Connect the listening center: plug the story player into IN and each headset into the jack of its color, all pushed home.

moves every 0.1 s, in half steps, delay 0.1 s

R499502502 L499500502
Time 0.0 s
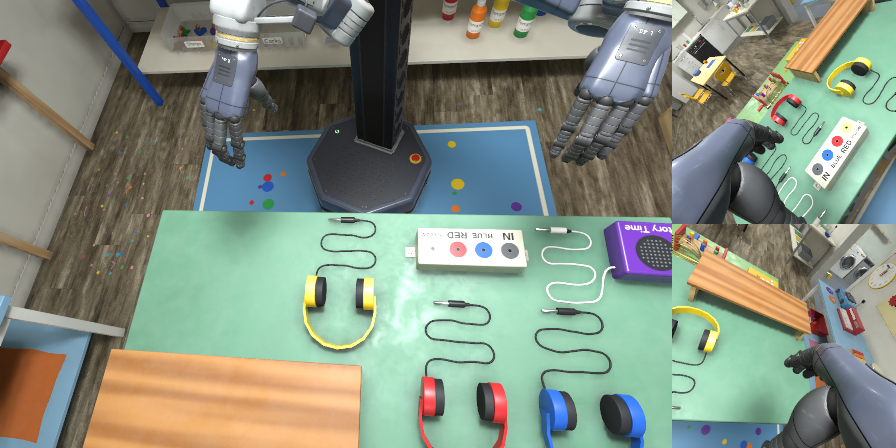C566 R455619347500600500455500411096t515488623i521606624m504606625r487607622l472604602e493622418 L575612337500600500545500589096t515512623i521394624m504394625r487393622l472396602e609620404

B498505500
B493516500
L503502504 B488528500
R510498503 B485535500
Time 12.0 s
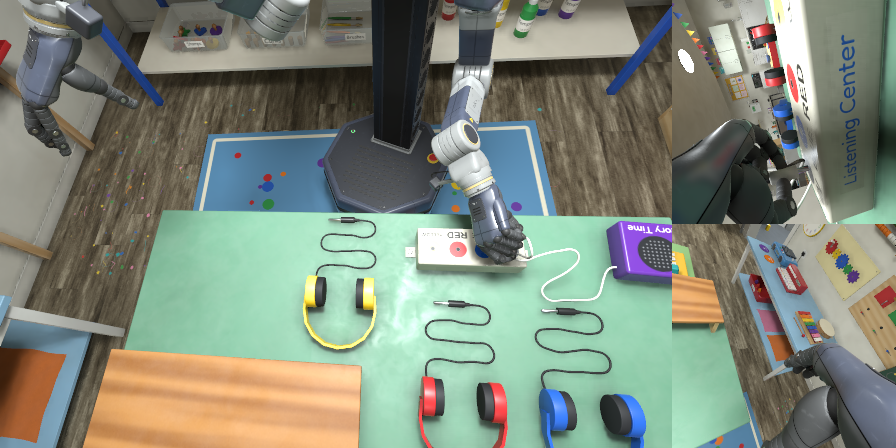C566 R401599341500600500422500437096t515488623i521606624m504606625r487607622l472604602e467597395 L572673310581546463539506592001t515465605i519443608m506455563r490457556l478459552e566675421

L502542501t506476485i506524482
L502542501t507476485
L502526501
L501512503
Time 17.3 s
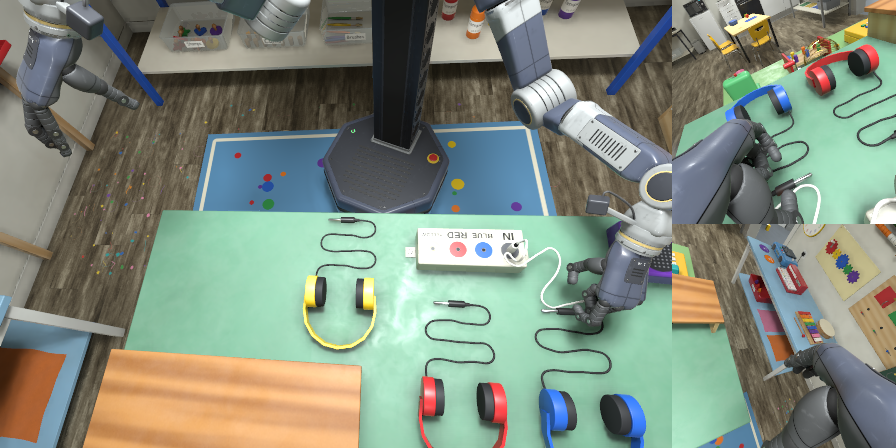C566 R401599340500600500422500437096t515488623i521606624m504606625r487607622l472604602e467597395 L591675286468595500509503600021t516478606i517428608m506456574r490460566l478461559e591654383

L514546489506496528500
L506542496505496521500
L503524499
L502508501
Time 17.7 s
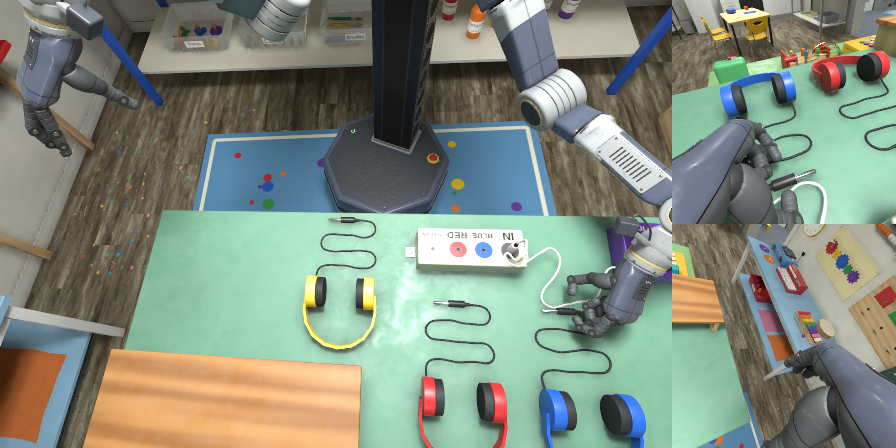C566 R401599340500600500422500437096t515488623i521606624m504606625r487607622l472604602e467597395 L594684284450586503506500600021t516478606i517428608m506456574r490460566l478461559e592650378

hold
hold
L520506496500502500500t501496500i501505500
L540514491t501489500i501511500
L539518488t500498499i500503499r500499499
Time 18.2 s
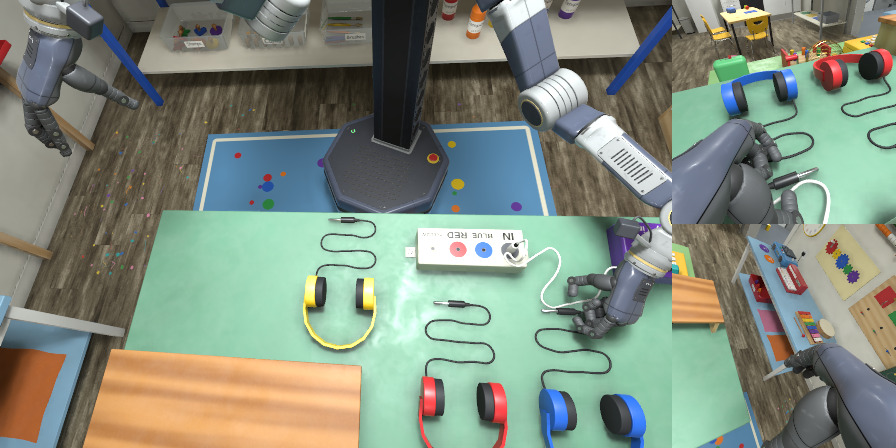C566 R401599340500600500422500437096t515488623i521606624m504606625r487607622l472604602e467597395 L596685283450587503507500600020t517478607i517429608m506456574r490460566l478461559e593648377

L531522491t500501500i500502500r500499500
L518522496t500496500i500504500
L508520497t500500499i501505499r500500499
L504516500t500499500i500503500r500501500
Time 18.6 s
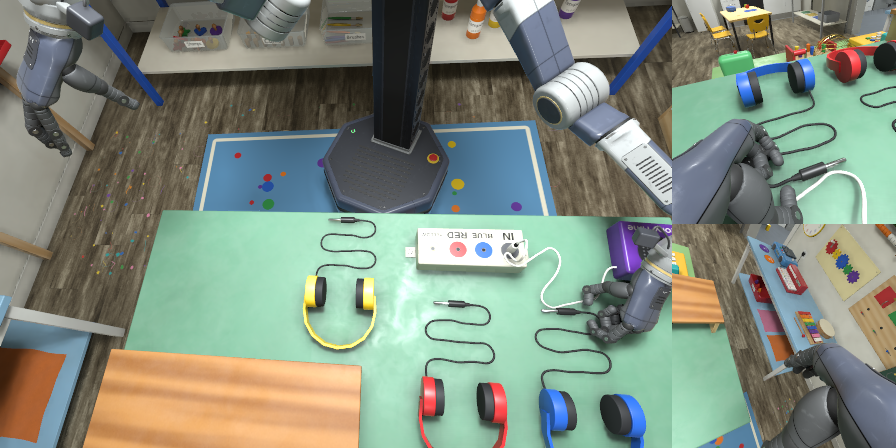C566 R401599340500600500422500437096t515488623i521606624m504606625r487607622l472604602e467597395 L603689281450586504507500600012t517473607i517435608m506456574r490460566l478461559e595640372

L502508501t500497500i500501500
L499504502t501496501r500500501
hold
Lt501497498i501505498m500500499r500499499
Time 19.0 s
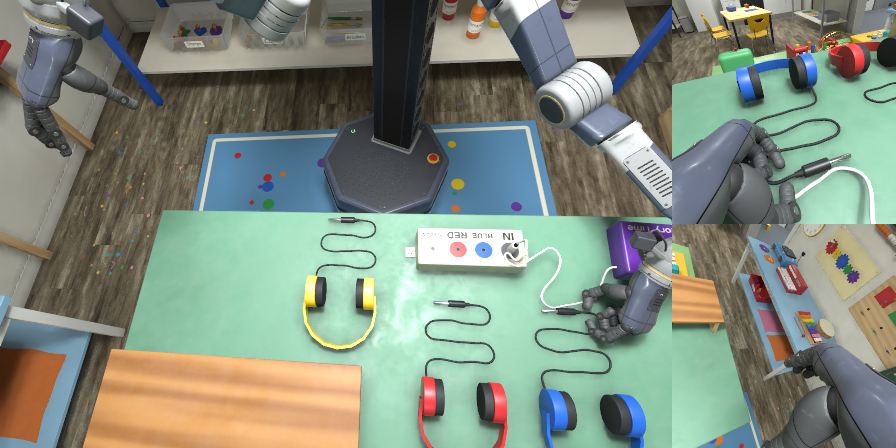C566 R401599340500600500422500437096t515488623i521606624m504606625r487607622l472604602e467597395 L603692281450586503507500600008t517470607i518438608m506456574r490460566l478461559e595639371

Lt500498500i500501500m500500501r499500500
Lt500498499i501503499m499500500r500500499
Lt499505501i499493501m500500501r500500501
L497500505t498514501i498487500
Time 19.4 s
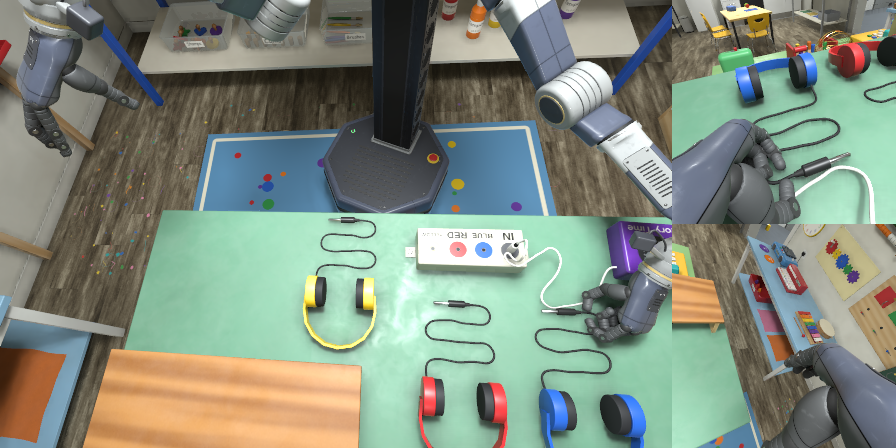C566 R401599340500600500422500437096t515488623i521606624m504606625r487607622l472604602e467597395 L603692281450587504507500600004t518467606i519441607m506456574r490460566l478461559e595639371

L496500509t498515501
L495502511t499513500
L492502512t499507499
L490500511
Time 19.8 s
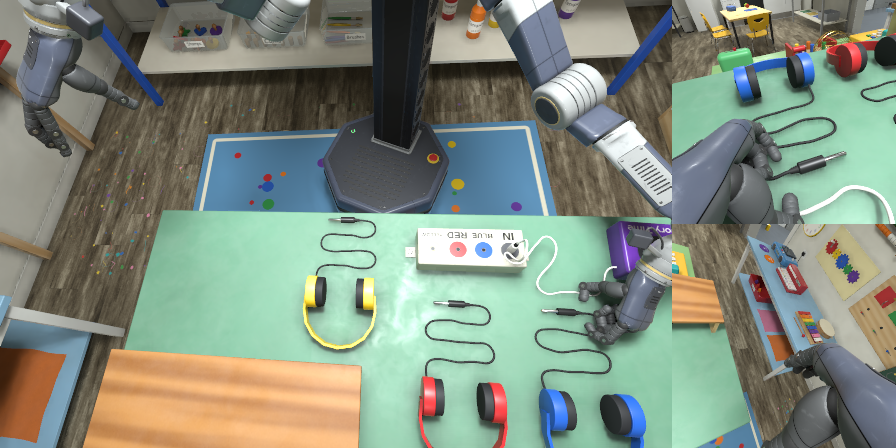C566 R401599340500600500422500437096t515488623i521606624m504606625r487607622l472604602e467597395 L602692282450587504507500600026t517482607i517428607m506456574r490460567l478461559e595642373

L490502511t500501498
L490502511
L489500508t501499499
L490494506t500499499
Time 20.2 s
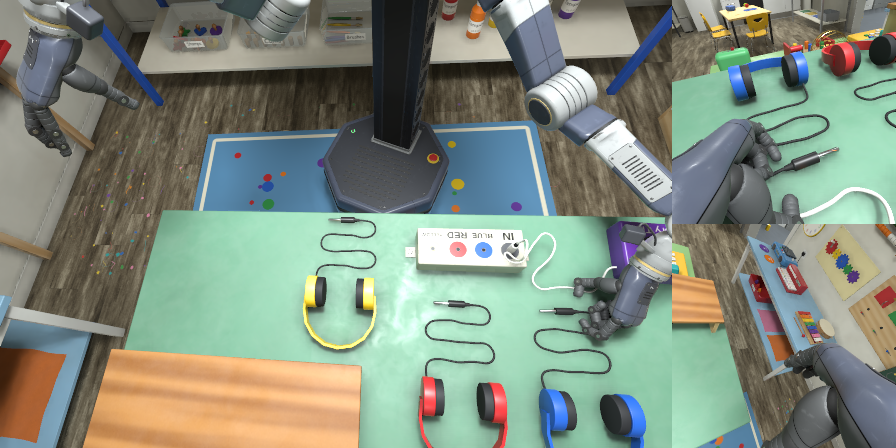C566 R401599340500600500422500437096t515488623i521606624m504606625r487607622l472604602e467597395 L600692284450587504507500600026t517482606i517427607m506456574r490460567l478461559e594646375

L489488504t499498499i500503499m500500499r500500499e503506508
L480486495t500494499i501506498m500500497r500500497l501500498e501502503
L474484489t500500501i500501500m499500500r500500499l501500501
L481490493t500497500i500503500m500500499r500500499l501500500
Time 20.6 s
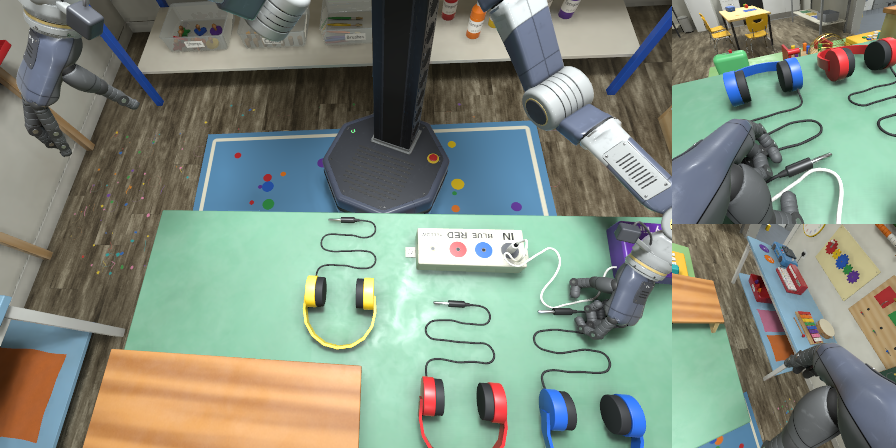C566 R402599340500600500422500437096t515488623i521606624m504606625r487607622l472604602e467597395 L596689283450587504507500600020t516478605i517431606m506456573r490460565l479461558e593647377

Lt500500501i499496502m500500502r500500501l500500501
L499500502r500500501
Ll500500501
L497500501502500501500t501496500i501505500
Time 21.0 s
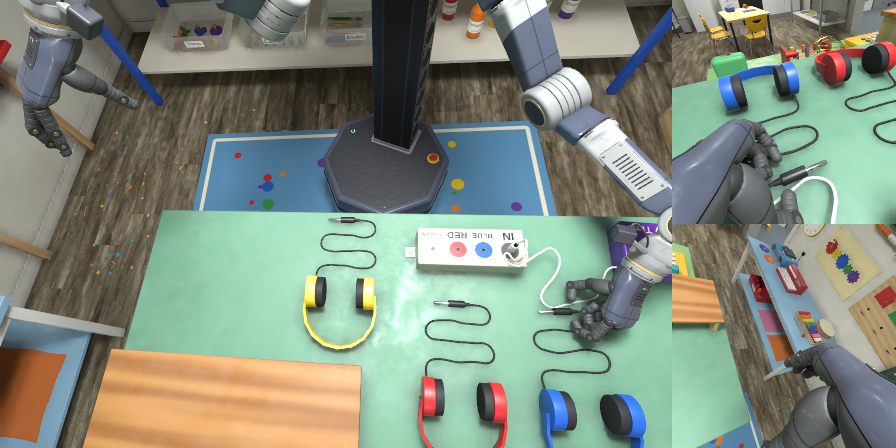C566 R401599340500600500422500437096t515488623i521606624m504606625r487607622l472604602e467597395 L595688283450587504507500600021t517478606i517428608m506456574r490460566l479461559e593648377

L491502500512496499500t501490500i501509500
L487504498519490498500t500497499i500503499m500500499l500500499
L491508500514492498500t500500499i500503500m500500499l500501500
L496510503t500501500i501504500m499500500l500501500
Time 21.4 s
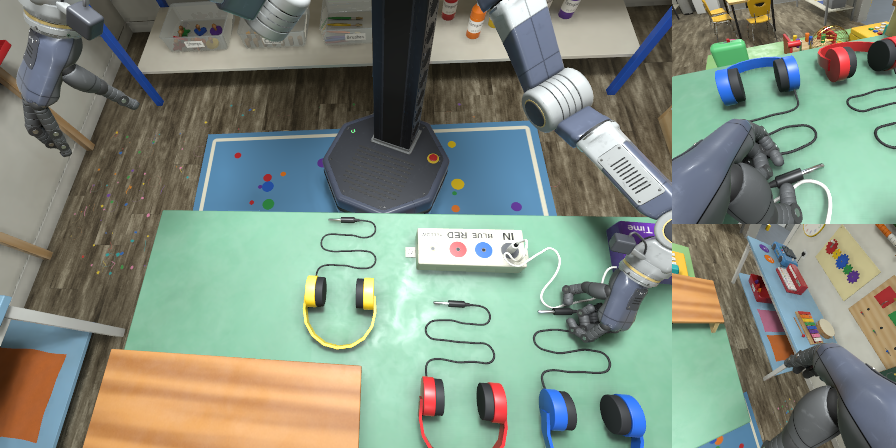C566 R401599340500600500422500437096t515488623i521606624m504606625r487607622l472604602e467597395 L593689282450586509503491600012t517472606i517434608m506456574r490460566l479461559e592646375

L499510502t500499500m500500501l500500501
L499508502t500497501l500499500
L499506502t500496500i500502500
L501506503t500496500
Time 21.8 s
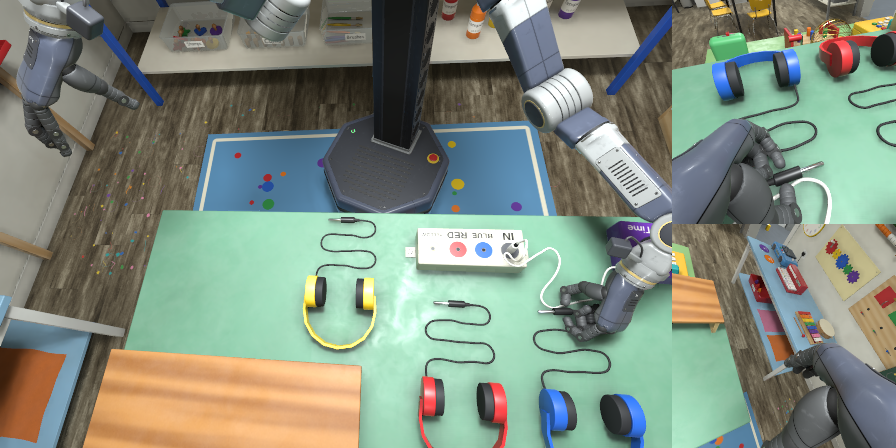C566 R401599340500600500422500437096t515488623i521606624m504606625r487607622l472604602e467597395 L593691282450586510502490599009t517471606i518438608m506456574r490460566l478461560e592646374

Lt500499499i500502499
Lt501496498i501506497m500500497r500500498l501500498
Lt501500500i500502499m500500499r499500500l501500500
Lt500497499i500504499m500500499r500500499l500500499
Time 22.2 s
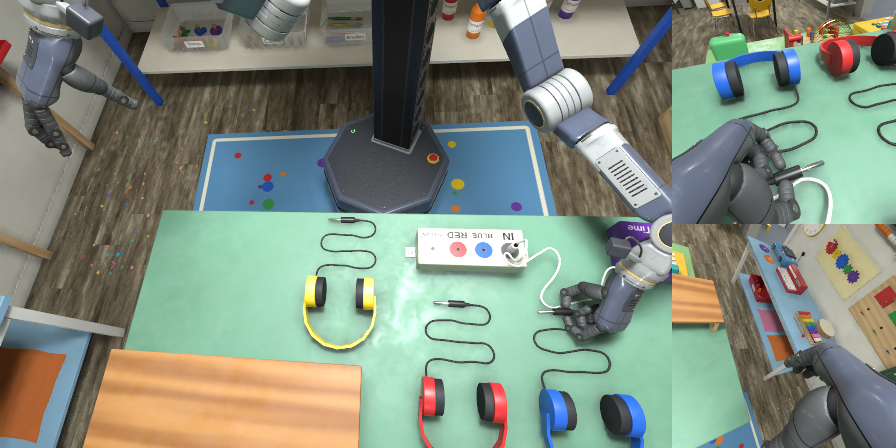C566 R401599340500600500422500437096t515488623i521606624m504606625r487607622l472604602e467597395 L593691282450586510502490599004t518467605i519441607m506456573r490460565l479461559e592646374

Lt499500500i499497501m500500502r500500501l500500501
Lt500500501i499497502
Lm500500501
Lt500500501i499497501
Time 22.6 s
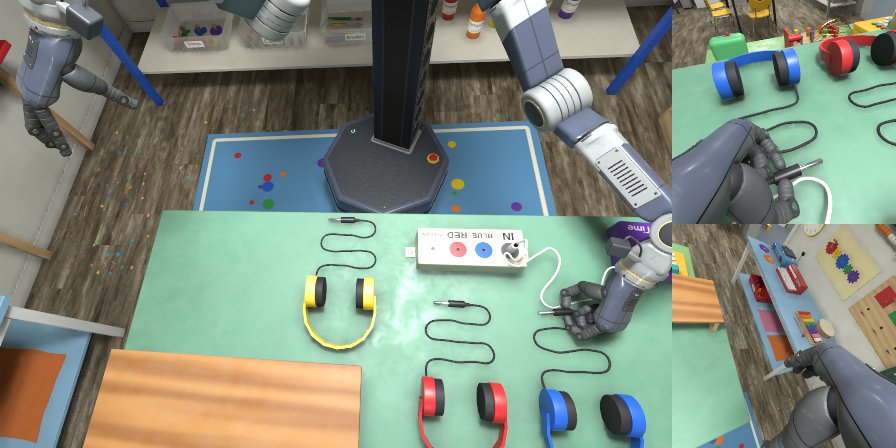C566 R401599340500600500422500437096t515488623i521606624m504606625r487607622l472604602e467597395 L593691282450586510502490599004t518467606i518440607m506457574r490460566l479461559e592646374

Lt500496500i500503500
Lt500495500i501505500
Lt500499500
Lt500499499i500502499
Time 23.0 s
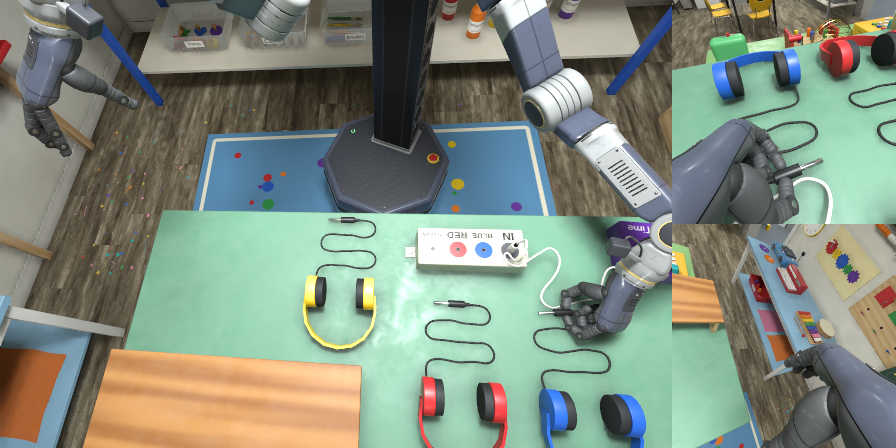C566 R401599340500600500422500437096t515488623i521606624m504606625r487607622l472604602e467597395 L593691282450586510502490599002t518465607i518441609m506457574r490460566l479461559e592646375

Lt500494497i500505497m500500498r500500498l500500498
Lt501490495i502508495m500500497r500500497
Lt501490495i502509495m500500497l501500497
Lm500500497r500500497
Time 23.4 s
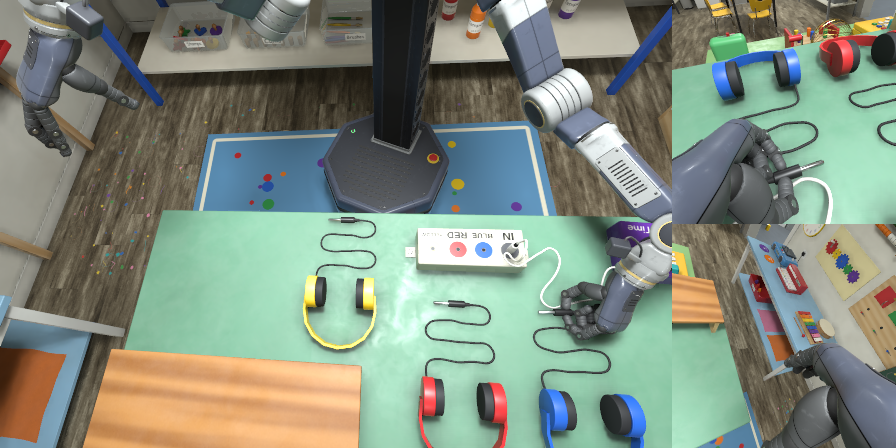C566 R401599340500600500422500437096t515488623i521606624m504606625r487607622l472604602e467597395 L593691282450586510502490599001t518465606i519442608m506457572r490460564l478461558e592646374

Lm500500497r500500497l501499498
Lm500500497l501500498
Lm500500497r500500497l500500498
L499502502
L499490502m500500497r500499497l500500498
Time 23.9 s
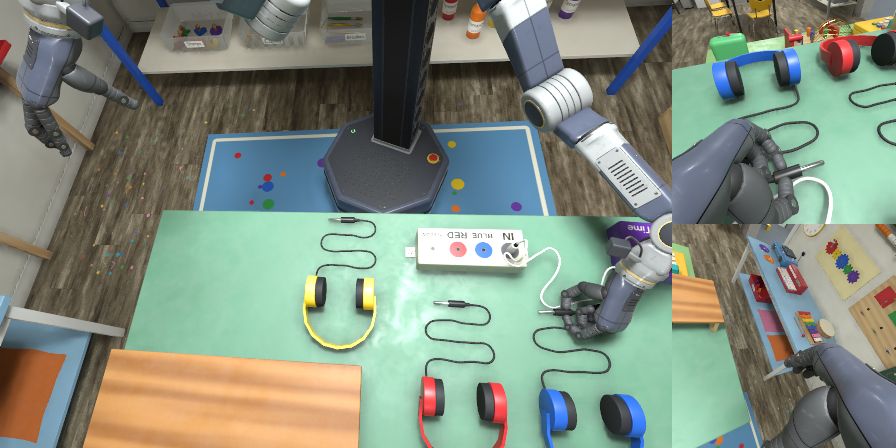C566 R401599340500600500422500437096t515488623i521606624m504606625r487607622l472604602e467597395 L593691282450586510502490599001t518465606i519441608m506456568r490460560l479460555e592646374

L498476504501502498500
L495456502496504489500t501492496i501508496m500500497r500499498l500499498
L493438501493504479500t500495497i500505497m500499498
L488432501492506471500t500496498r499499499
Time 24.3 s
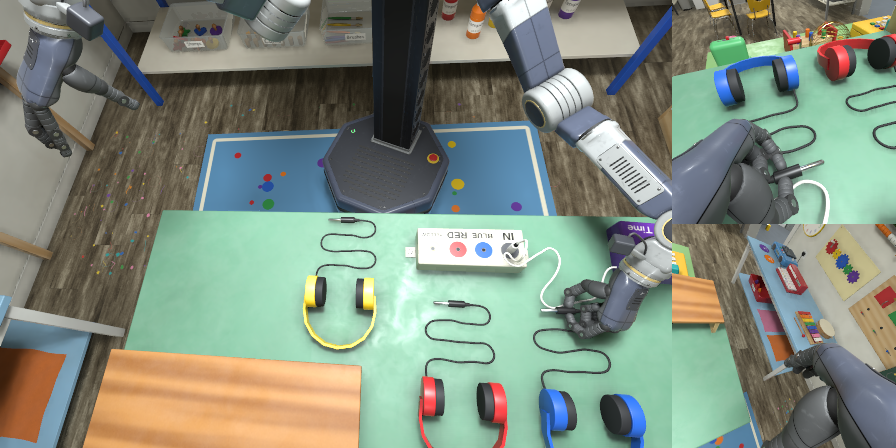C566 R402599340500600500422500437096t515488623i521606624m504606625r487607622l472604602e467597395 L593686282454588510503491600001t518465606i519441608m506456565r490459557l479460552e592646375

L483430503491508469500t500495497i501506497m500499499l500499499
L479434503490508466500t501493497r500499499
L477440506490508466500t501492496i502507496r500498499
L471446508490508466500t501491496i502508496e505498503
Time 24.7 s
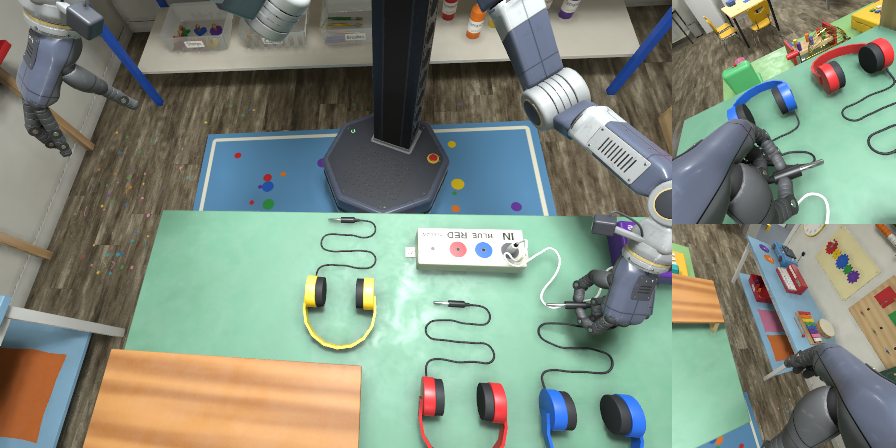C566 R401599340500600500422500437096t515488623i521606624m504606625r487607622l472604602e467597395 L591671282477597505507496600002t518465606i518442608m506455563r490458556l478459551e593648377

L469450509490508466500i502509495
L468456511490508466500
L464462513490508466500t501491495
L463468515490508466500
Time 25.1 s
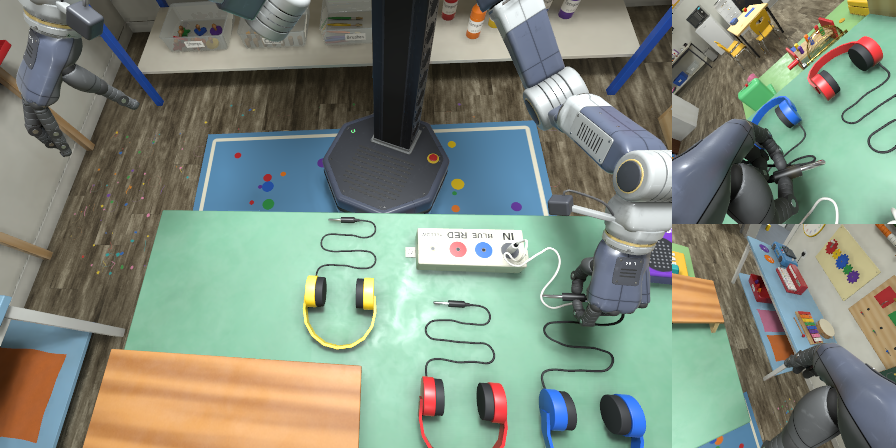C566 R401599340500600500422500437096t515488623i521606624m504606625r487607622l472604602e467597395 L585660283503600498512502599001t518465606i520441608m506455563r490457556l478458551e593648377

L462472517490508466500
L462480521492506467500
L461486523492508467500
L461490525490508466500
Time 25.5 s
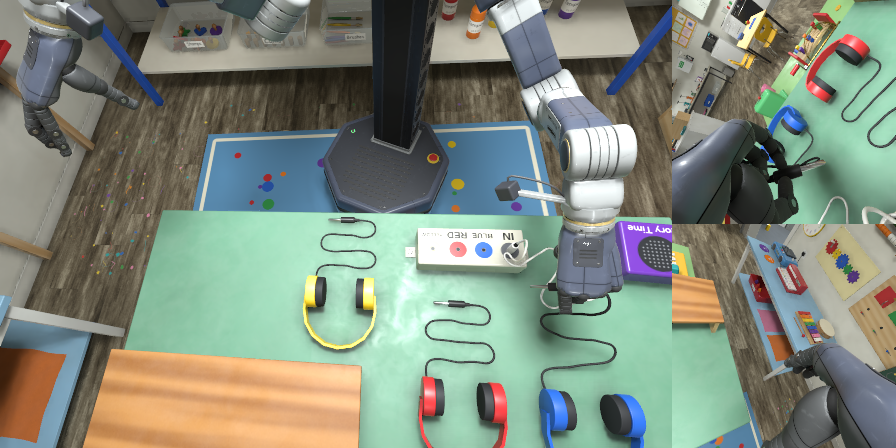C566 R401599340500600500422500437096t515488623i521606624m504606625r487607622l472604602e467597395 L578654287529595490519505598001t518465606i520441608m506455563r490457556l478458551e592649377

L461496529490508466500
L461502532490508466500e496514512
L463510533490508466500e497516514
L466518537490506466500e495520520
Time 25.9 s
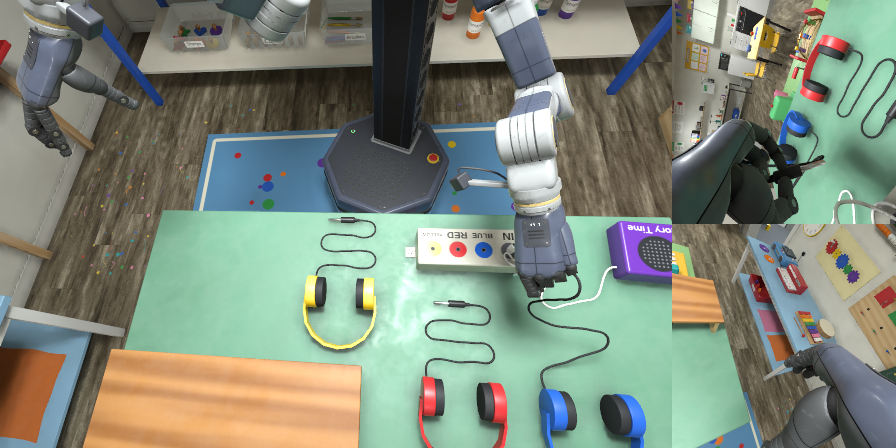C566 R401599340500600500422500437096t515488623i521606624m504606625r487607622l472604602e467597395 L570652292552583480526506596001t518465606i520441608m506455563r490457556l478458551e590652379

L469524540490506466500
L471528544492508467500
L474534547492508467500
L478538547491506469500
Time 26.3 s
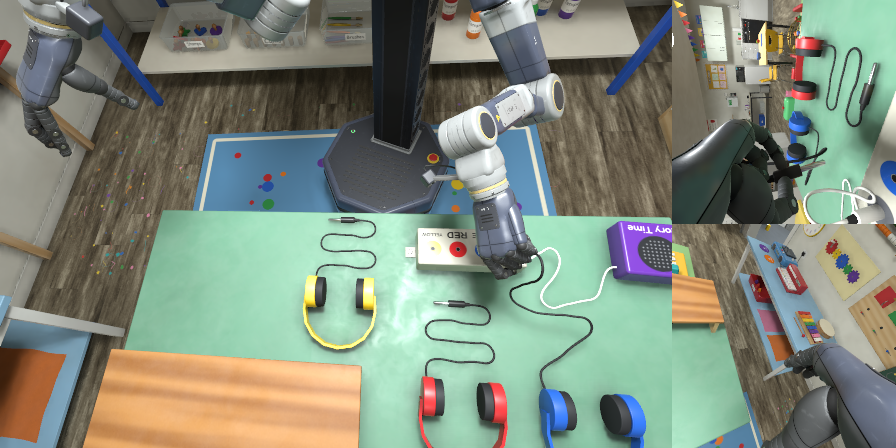C566 R401599340500600500422500437096t515488623i521606624m504606625r487607622l472604602e467597395 L563656300570565471533506594001t518465606i520441608m506455563r490457556l478458551e588657385

L482538545492506471500
L488532537494504481500
L496524525497502492500
L500514513499500497500t501492496i500508495
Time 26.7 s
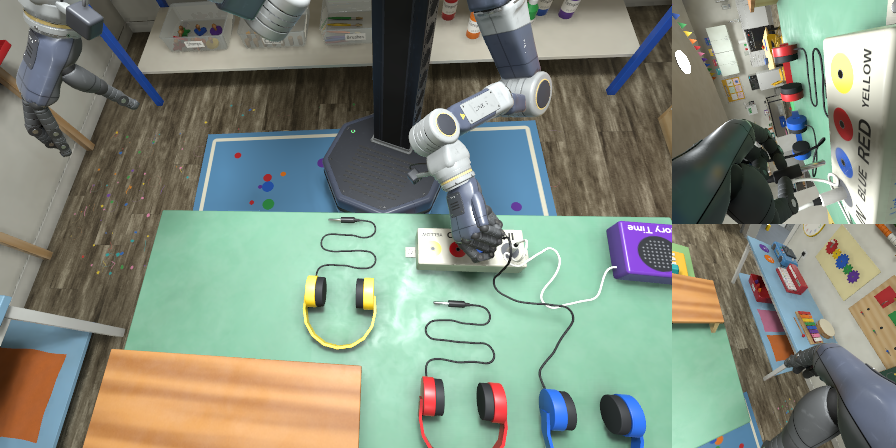C566 R401599340500600500422500437096t515488623i521606624m504606625r487607622l472604602e467597395 L560663309580548464539504592001t518465606i520441608m506455563r490457556l478458551e587664396

Lt501495498i499505497
Lt501496498i500504498
hold
hold
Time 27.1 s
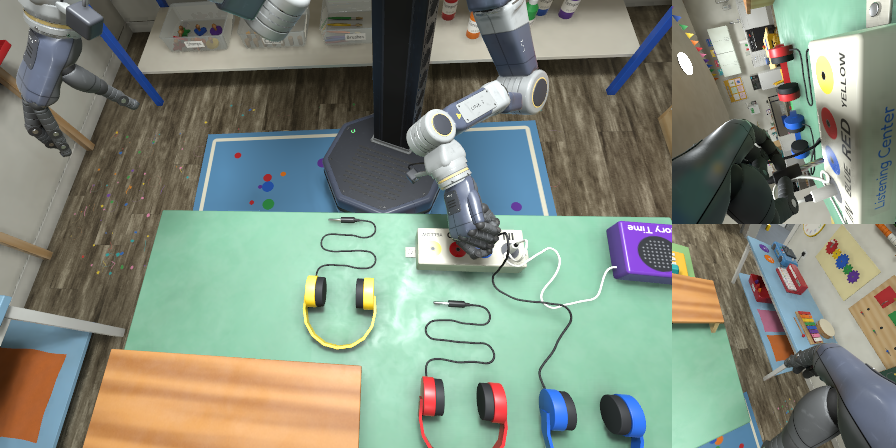C566 R401599340500600500422500437096t515488623i521606624m504606625r487607622l472604602e467597395 L560665311581547464539504592001t518465606i518441608m506455563r490457556l478458551e587665398

Lm500500501r500500501
hold
L501502503
hold
hold
